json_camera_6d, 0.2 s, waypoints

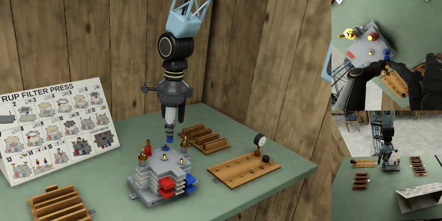R 15 62 948, -5 91 40, 11 -40 91, 6, tips 0 -14 175, 30 108 170, 0 15 177, -30 96 176. Base. Camera 1481, 6 -91 -40
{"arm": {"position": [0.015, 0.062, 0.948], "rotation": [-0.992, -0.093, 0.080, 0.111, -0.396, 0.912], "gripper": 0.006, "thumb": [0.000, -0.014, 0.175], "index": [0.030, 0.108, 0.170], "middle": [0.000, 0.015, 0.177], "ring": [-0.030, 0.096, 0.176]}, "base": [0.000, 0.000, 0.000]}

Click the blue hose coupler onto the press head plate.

{"arm": {"position": [0.003, 0.068, 0.949], "rotation": [-0.993, -0.091, 0.080, 0.110, -0.399, 0.911], "gripper": 0.000, "thumb": [0.000, 0.009, 0.163], "index": [0.030, 0.109, 0.170], "middle": [0.000, -0.023, 0.155], "ring": [-0.030, 0.096, 0.176]}, "base": [0.000, 0.000, 0.000]}
